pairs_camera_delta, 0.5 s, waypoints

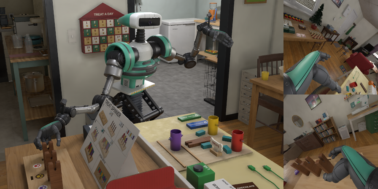R -405 220 1421, 27 69 -67, -95 11 -28, 59, tips 15 8 124, 24 81 126, 7 81 126, -10 42 58, -22 41 53. L 514 -336 2068, -3 65 -76, -99 -11 -5, 96, tips 15 12 123, 21 -106 124, 4 -106 125, -13 -107 122, -28 -104 102. Base. Camera 1592, -1 -95 -32

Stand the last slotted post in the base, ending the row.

R: position x=+109 y=-160 z=+2 rotation rx=+3.7 ry=-14.2 rz=+4.5 grip=+14 thumb thumb_x=+0 thumb_y=-5 thumb_z=+0 index index_x=+0 index_y=+9 index_z=-1 middle middle_x=+0 middle_y=+9 middle_z=+0 ring ring_x=+0 ring_y=-2 ring_z=+8 little little_x=+0 little_y=-1 little_z=+7 | L: position x=+0 y=+0 z=+0 rotation rx=+0.0 ry=+0.0 rz=+0.0 | base forward=+0 left=+0 turn_left=+0.0
